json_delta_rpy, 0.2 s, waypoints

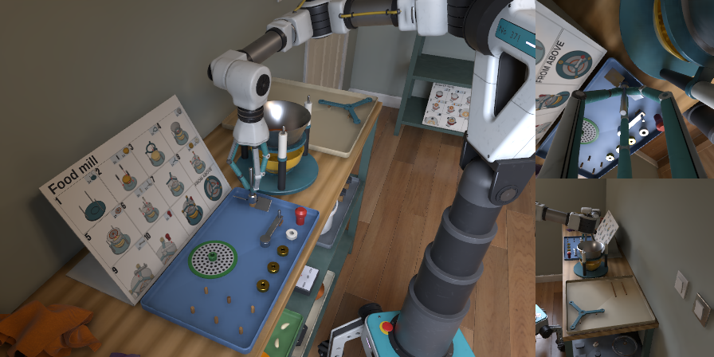R 506 -187 68, 0 0 -100, -94 34 0, 6, tips 0 -11 200, 8 4 200, -7 4 200. Base. Camera 574 624 717, -11 -79 -61, -99 13 1

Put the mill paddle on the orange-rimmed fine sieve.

{"arm": {"position": {"x": 0.5, "y": -0.3, "z": 65.8}, "rotation": {"roll": 0.1, "pitch": 0.1, "yaw": -0.3}, "grip": 0.00, "thumb": {"thumb_x": 0.0, "thumb_y": 2.0, "thumb_z": -0.2}, "index": {"index_x": -6.6, "index_y": -3.3, "index_z": -2.3}, "middle": {"middle_x": 5.1, "middle_y": -2.5, "middle_z": -1.9}}, "base": {"forward": -0.1, "left": 0.0, "turn_left": 0.0}}
